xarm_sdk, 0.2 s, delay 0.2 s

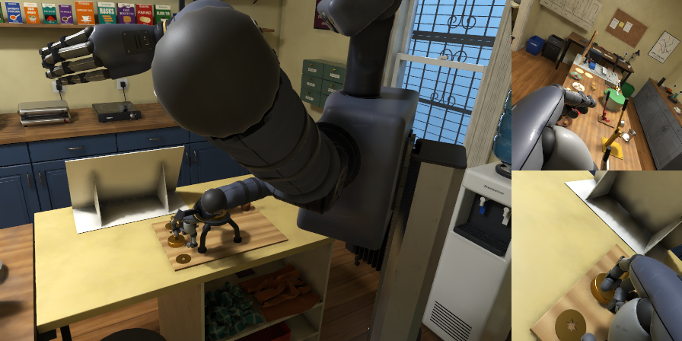R 543 -61 77, 11 4 -99, 94 -32 9, 35, tips 15 12 111, 15 81 112, 6 44 74, -9 40 66, -21 39 60. L 435 308 680, 92 -14 -37, -18 -98 -9, 96, tips 15 12 123, 21 -106 124, 4 -106 125, -13 -107 122, -28 -104 102. Base. Camera -84 744 760, 39 -83 -39, -89 -45 4
right.set_servo_cartesian([542.8, -61.0, 76.7, 174.9, -3.9, 71.8])
right.set_gripper_position(309)
right.move_thumb(14.8, 12.3, 110.7)
right.move_index(14.9, 81.0, 111.9)
right.move_middle(6.0, 43.5, 74.2)
right.move_ring(-9.5, 40.2, 66.0)
right.move_little(-21.1, 38.8, 59.8)
left.set_servo_cartesian([434.9, 308.0, 680.4, -166.7, -67.5, -23.0])
left.set_gripper_position(850)
left.move_thumb(15.0, 12.0, 123.1)
left.move_index(21.1, -105.6, 124.2)
left.move_middle(3.9, -106.2, 125.3)
left.move_ring(-12.6, -106.9, 121.5)
left.move_little(-28.1, -104.4, 102.2)
base.move(0.0, 0.0, 0.0)

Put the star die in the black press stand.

right.set_servo_cartesian([542.6, -61.2, 46.6, 180.2, 0.0, 69.3])
right.move_thumb(14.8, 12.2, 110.8)
right.move_index(15.0, 80.8, 111.8)
right.move_middle(6.0, 43.7, 73.4)
right.move_ring(-9.5, 40.2, 66.1)
right.move_little(-20.6, 38.8, 60.1)
left.set_servo_cartesian([434.5, 308.1, 680.7, -166.7, -67.5, -23.0])
base.move(0.3, 0.0, 0.0)
